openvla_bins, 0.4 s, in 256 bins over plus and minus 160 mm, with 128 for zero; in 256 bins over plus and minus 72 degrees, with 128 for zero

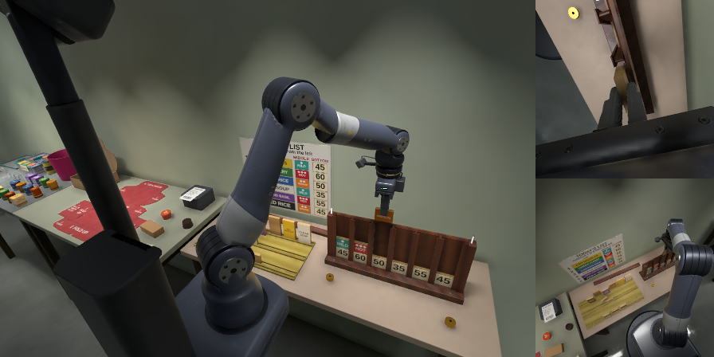R 354 95 848, 11 88 46, 48 -45 75, 10. Base. Camera 764, -11 -88 -46

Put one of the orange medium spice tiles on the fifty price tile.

129 138 133 129 128 128 20 128 128 128
